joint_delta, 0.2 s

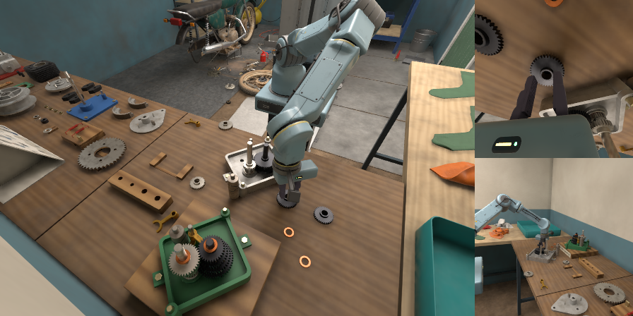R joints -44 58 -46 84 39 62 102, 650 205 36, 13 11 -99, 67 -75 0, 28. Torso joints 523. Base. Camera 1006 273 538, -60 -35 -72, -48 88 -3

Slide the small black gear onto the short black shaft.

R501502502501504496499500 B500500500
